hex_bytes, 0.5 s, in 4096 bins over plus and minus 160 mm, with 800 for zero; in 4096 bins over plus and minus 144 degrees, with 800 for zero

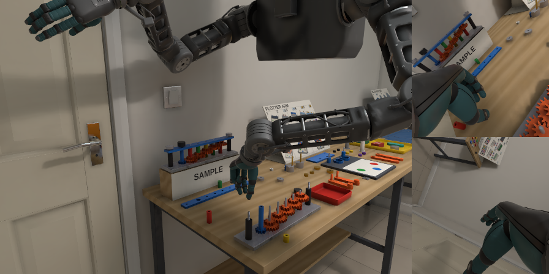R -322 -84 663, -87 44 22, -16 15 -97, 96, tips 15 -12 123, 21 106 124, 4 106 125, -13 107 122. L 113 364 799, 0 100 0, 33 0 -94, 23, tips 15 -28 124, 24 -66 125, 6 -66 125, -10 -40 66. Base. Camera 451, 0 23 97, 100 2 0

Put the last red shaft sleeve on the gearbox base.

80080080080080080000080080080080080080080080080080080080034E7258E28007FD7F7C24800800800800800800800800800800800800800800800
